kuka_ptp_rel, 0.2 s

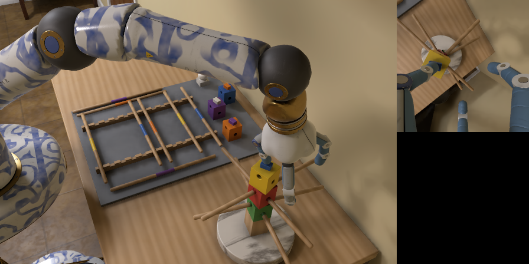R joints 26 50 -24 47 31 75 19, 616 -343 266, 27 4 -96, 41 -91 8, 94, tips 0 -55 147, 48 27 147, -48 28 147. Torso joints 573. Base. Camera 272 -706 807, 29 67 -68, 92 -40 0

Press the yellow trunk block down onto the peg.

PTP_REL {A1 0.04, A2 -0.48, A3 -0.07, A4 -0.74, A5 -0.21, A6 1.09, A7 0.41}
GRIP(95.9)
SET_thumb({thumb_x 0.0, thumb_y -1.1, thumb_z -0.2})
